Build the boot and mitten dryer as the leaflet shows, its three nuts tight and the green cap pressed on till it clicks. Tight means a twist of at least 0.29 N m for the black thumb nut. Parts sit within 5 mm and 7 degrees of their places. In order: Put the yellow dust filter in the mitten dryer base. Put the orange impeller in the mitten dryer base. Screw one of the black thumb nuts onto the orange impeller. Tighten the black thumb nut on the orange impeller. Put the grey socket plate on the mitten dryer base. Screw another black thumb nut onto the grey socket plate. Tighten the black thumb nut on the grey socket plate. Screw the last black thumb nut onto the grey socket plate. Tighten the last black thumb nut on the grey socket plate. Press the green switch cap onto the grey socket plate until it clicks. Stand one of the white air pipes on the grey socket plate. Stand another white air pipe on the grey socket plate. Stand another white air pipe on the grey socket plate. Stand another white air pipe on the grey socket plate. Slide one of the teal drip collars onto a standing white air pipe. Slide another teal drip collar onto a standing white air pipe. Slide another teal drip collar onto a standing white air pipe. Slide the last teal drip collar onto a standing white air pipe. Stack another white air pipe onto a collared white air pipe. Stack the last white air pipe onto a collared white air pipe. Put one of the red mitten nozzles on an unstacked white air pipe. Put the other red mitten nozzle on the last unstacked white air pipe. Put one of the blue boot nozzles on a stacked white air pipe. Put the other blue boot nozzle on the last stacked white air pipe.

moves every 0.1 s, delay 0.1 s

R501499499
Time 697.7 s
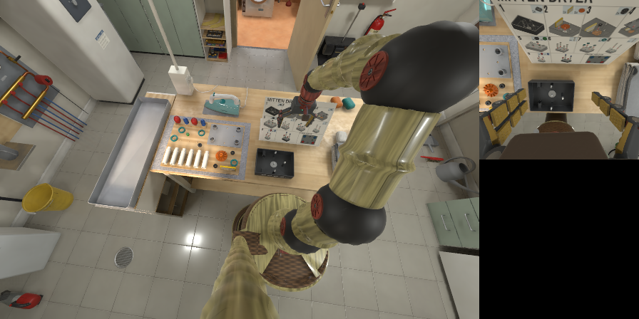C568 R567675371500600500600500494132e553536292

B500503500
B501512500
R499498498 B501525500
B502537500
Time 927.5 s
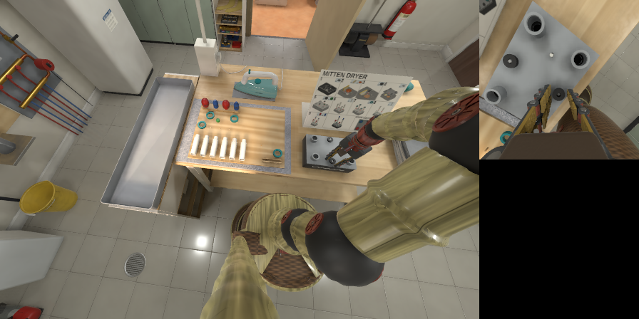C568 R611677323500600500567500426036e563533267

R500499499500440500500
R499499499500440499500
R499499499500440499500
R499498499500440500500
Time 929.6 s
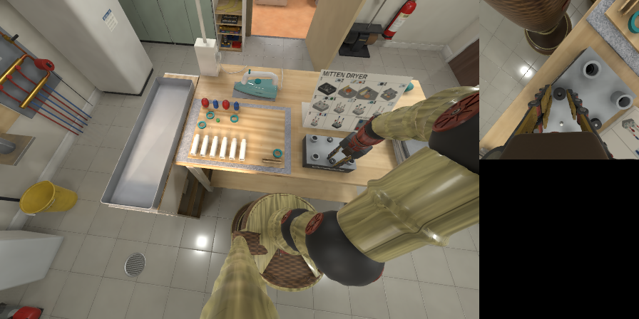C568 R611677323500600500440500580031e563533267

hold
hold
hold
R500498498500504500500
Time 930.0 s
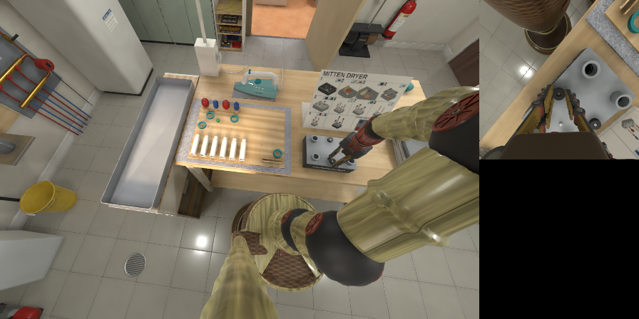C568 R611677323500600500440500580025e563533267

R500498498500523500500
R500499498500545500500
R500499498501558500500
R500499498500561500500
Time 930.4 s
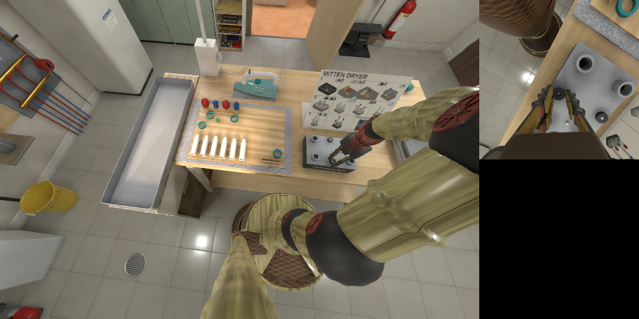C568 R611677323500600500476500597025e563533267

R500499498500561500500
R500499498500561500500
R500499498500560500500
R499499499500560500500
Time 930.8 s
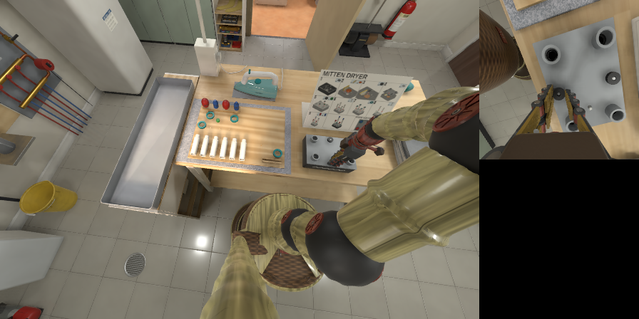C568 R611677323500600500556500583025e563533267

R499499499500560500500
R499499499500561500500
R499499499500561500500
R500499499500560500500
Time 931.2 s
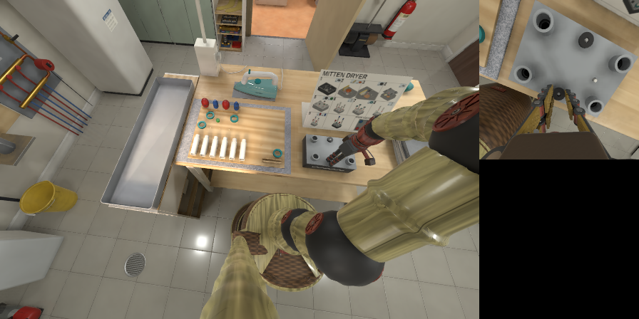C568 R611677323500600500599500513025e563533268

R500499499500560500500
R500499499500560500500
R500499500500560500500
R500499500500560500500
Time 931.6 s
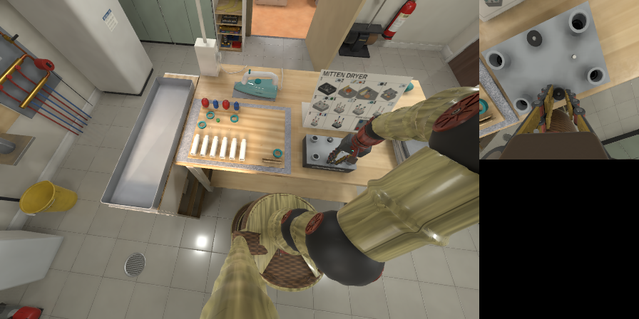C568 R611677323500600500577500436025e563533268

R500499500500560499500
R500499500500560499500
R501499500500560500500
R501499500500561500500
